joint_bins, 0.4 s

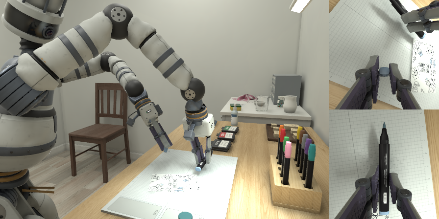R joints 146 -3 -16 92 46 -33 -81, 513 -258 52, 26 13 -96, 60 -80 5, 16. L joints 123 6 64 98 -102 -34 91, 430 -139 73, 30 -52 -80, -29 -85 44, 15. Torso joints 410. Camera 134 -837 339, 38 90 -19, 92 -39 -2

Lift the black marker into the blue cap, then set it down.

145 154 141 143 114 139 72 0 107 145 151 99 189 124 142 0 127
